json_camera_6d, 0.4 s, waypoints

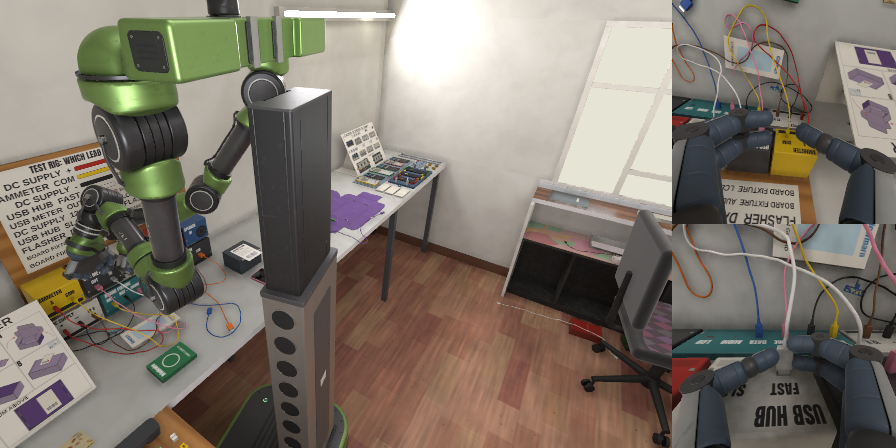R -719 170 1309, -2 90 44, -45 39 -81, 9, tips 0 -13 128, 12 11 129, -12 14 131. L -694 150 1041, -15 81 56, -50 43 -75, 22, tips 0 20 129, 12 -19 130, -12 -19 130. Base. Camera 1757, 2 -86 -50
{"right": {"position": [-0.719, 0.170, 1.309], "rotation": [0.895, 0.212, -0.392, -0.445, 0.385, -0.808], "gripper": 0.009, "thumb": [0.000, -0.013, 0.128], "index": [0.012, 0.011, 0.129], "middle": [-0.012, 0.014, 0.131]}, "left": {"position": [-0.694, 0.150, 1.041], "rotation": [0.851, 0.394, -0.348, -0.505, 0.427, -0.750], "gripper": 0.022, "thumb": [0.000, 0.020, 0.129], "index": [0.012, -0.019, 0.130], "middle": [-0.012, -0.019, 0.130]}, "base": [0.000, 0.000, 0.000]}

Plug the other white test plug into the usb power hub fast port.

{"right": {"position": [-0.723, 0.167, 1.310], "rotation": [0.896, 0.214, -0.388, -0.440, 0.322, -0.838], "gripper": 0.000, "thumb": [0.000, -0.006, 0.124], "index": [0.012, 0.005, 0.126], "middle": [-0.012, 0.006, 0.127]}, "left": {"position": [-0.695, 0.150, 1.042], "rotation": [0.851, 0.393, -0.348, -0.504, 0.427, -0.750], "gripper": 0.022, "thumb": [0.000, 0.020, 0.129], "index": [0.012, -0.020, 0.130], "middle": [-0.012, -0.019, 0.130]}, "base": [0.000, 0.000, 0.000]}
